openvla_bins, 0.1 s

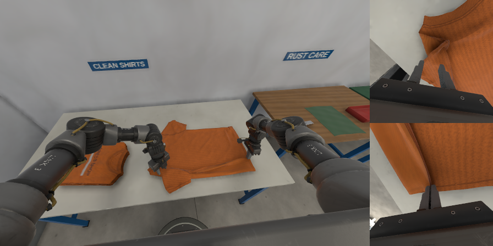R 423 225 866, 2 83 56, -7 -56 83, 2. L -135 272 760, 2 75 66, 66 -51 56, 37. Base. Head -6 48. Camera 827, 0 -67 -74

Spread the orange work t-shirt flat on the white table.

128 128 128 128 128 128 0 132 132 124 130 117 120 86 128 128 128 128 128
